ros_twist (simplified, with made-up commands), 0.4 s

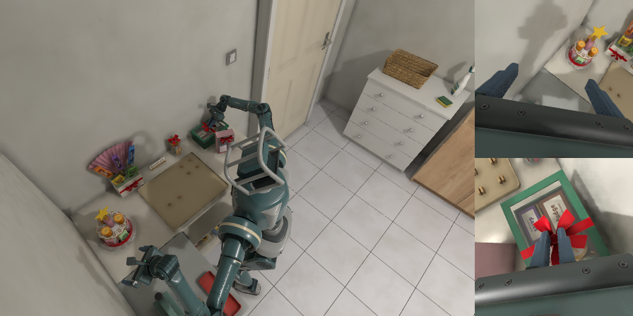R 517 -527 107, 38 45 -81, 76 -65 0, 14. L 354 481 435, 74 3 -67, 5 -100 0, 110. Base. Camera -77 654 1494, 19 -57 -80, -94 -34 2

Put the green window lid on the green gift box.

right_twist: {linear: {x: -0.002, y: 0.001, z: -0.047}, angular: {x: 0.00, y: 0.00, z: -0.02}}
right_gripper: {position: 0.009}
left_twist: {linear: {x: 0.000, y: 0.000, z: 0.000}, angular: {x: 0.00, y: 0.00, z: 0.00}}
left_gripper: {position: 0.110}
cmd_vel: {linear: {x: 0.000, y: 0.000}, angular: {z: 0.000}}
